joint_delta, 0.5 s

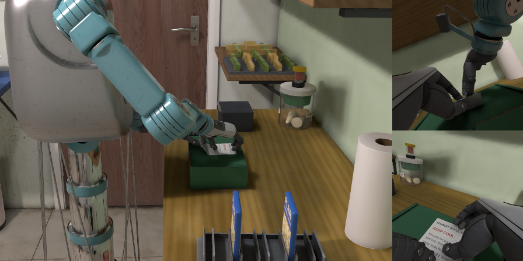R joints 41 29 -87 99 -9 -54 116, 433 -19 93, 19 48 -86, 98 -17 12, 43, tips 16 18 124, 21 76 125, 4 76 125. L joints -5 20 -52 97 92 31 -58, 366 10 100, 59 -46 -66, -75 -1 -66, 0, tips 15 -39 124, 17 -54 125, 7 -45 63. Torso joints 547. Base. Camera 62 -1384 702, 19 91 -37, 98 -20 1

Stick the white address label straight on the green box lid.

R499499499497501503501502t499498500i500500500m500502500 L500500500500500500500509t500511501i499491501m500503507
